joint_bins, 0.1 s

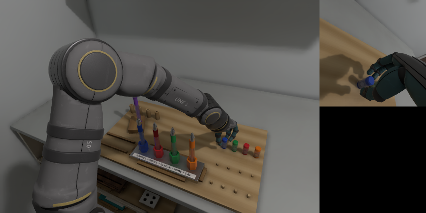R joints 165 -30 144 111 37 10 -16, 525 -148 848, 0 0 -100, 86 -50 0, 27, tips 12 19 104, 20 59 105, 5 59 105. Torso joints 492. Base. Camera 23 -215 1354, 69 42 -59, 46 -89 -9

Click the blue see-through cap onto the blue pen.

126 127 126 128 139 128 118 87 128 128 128 128 128 128 128 128 128 128 128 128 128
